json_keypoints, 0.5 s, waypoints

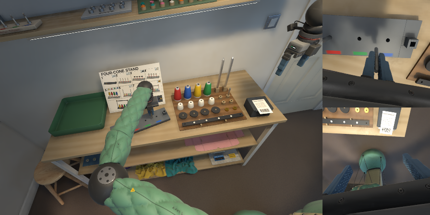R 580 -211 424, 0 0 -100, 0 -100 0, 110. L 906 347 95, 0 0 -100, -21 -98 0, 9. Base. Camera 270 464 855, 64 -19 -75, -39 -91 -11
{"right": {"points": [580.1, -211.2, 544.3, 579.9, -146.1, 424.3, 579.9, -276.1, 424.3]}, "left": {"points": [906.6, 347.6, 215.5, 903.1, 333.3, 95.5, 909.2, 361.3, 95.4]}, "base": [0.0, 0.0, 0.000]}

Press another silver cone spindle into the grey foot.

{"right": {"points": [580.1, -210.8, 544.4, 579.9, -145.8, 424.4, 579.9, -275.8, 424.4]}, "left": {"points": [923.3, 392.7, 208.8, 920.9, 383.1, 88.8, 925.2, 402.6, 88.8]}}
